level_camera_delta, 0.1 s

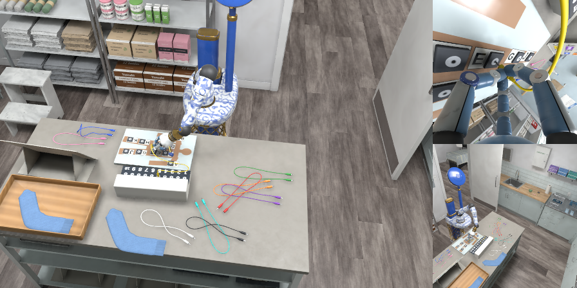R -329 1735 1433, -72 69 6, -69 -72 8, 1, tips 0 -5 143, 10 1 144, -9 1 145. Base. Camera 1796, 1 76 65, 100 -1 0

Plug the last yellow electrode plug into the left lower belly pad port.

R500501501500500500519t500516490i473490479m528489479
